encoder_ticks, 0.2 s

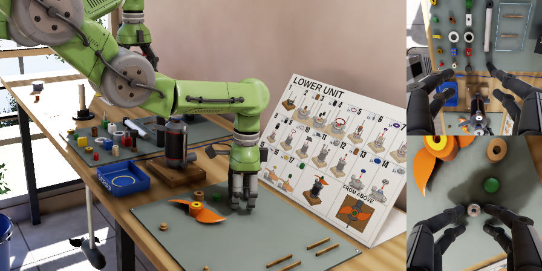R joints 0 43 -9 47 150 98 90, 615 -198 17, 0 0 -100, 50 87 0, 30, tips 18 -23 146, 18 23 146, -18 23 147, -18 -23 146. L joints 5 2 63 49 119 149 -66, 549 239 224, 0 0 -100, 100 0 0, 65, tips 19 41 146, 18 -41 147, -18 -41 147, -18 41 147. Torso joints 817. Base. Camera 20 -906 555, 52 77 -38, 84 -55 4
2049,2532,1948,2587,3758,3157,3075,30,18,-23,146,18,23,146,-18,23,147,-18,-23,146,2106,2067,2763,2606,3403,3743,1297,65,19,41,146,18,-41,147,-18,-41,147,-18,41,147,817,0,0,2048

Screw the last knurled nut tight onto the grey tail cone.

2049,2534,1947,2583,3761,3151,3077,30,18,-23,146,18,24,146,-18,23,146,-18,-23,146,2106,2065,2764,2607,3403,3744,1297,65,19,41,146,18,-41,147,-18,-42,147,-18,41,147,817,0,0,2048
